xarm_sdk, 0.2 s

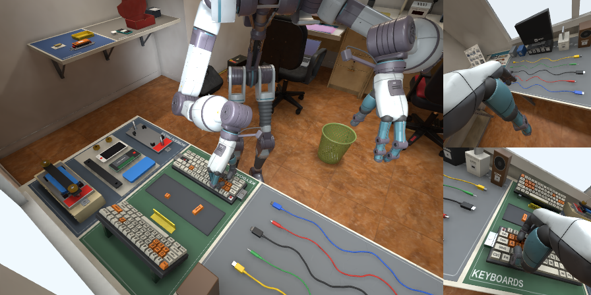R 652 -224 32, 5 13 -99, 66 -75 -6, 7, tips 24 39 134, 26 77 135, 9 55 90. L 730 162 291, 0 0 -100, -100 0 0, 119, tips 21 14 152, 30 -130 154, 6 -130 154. Base. Camera 1177 -274 722, -71 5 -70, 8 100 -1
right.set_servo_cartesian([652.3, -224.2, 32.5, -176.6, -7.1, 40.8])
right.set_gripper_position(48)
right.move_thumb(24.0, 38.9, 133.5)
right.move_index(26.4, 77.4, 135.0)
right.move_middle(8.8, 54.6, 89.9)
left.set_servo_cartesian([730.0, 161.9, 290.9, -180.0, 0.0, -90.0])
left.set_gripper_position(850)
left.move_thumb(21.4, 13.5, 151.9)
left.move_index(29.9, -129.6, 153.6)
left.move_middle(5.8, -130.1, 154.5)
base.move(0.0, 0.0, 0.0)

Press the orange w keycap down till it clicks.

right.set_servo_cartesian([652.9, -225.0, 19.5, -176.5, -7.0, 40.8])
right.set_gripper_position(45)
right.move_thumb(23.9, 39.5, 133.5)
right.move_index(26.2, 78.2, 135.4)
right.move_middle(8.8, 53.9, 91.9)
left.set_servo_cartesian([730.6, 162.1, 290.2, -180.0, 0.0, -90.0])
base.move(0.1, 0.0, 0.0)
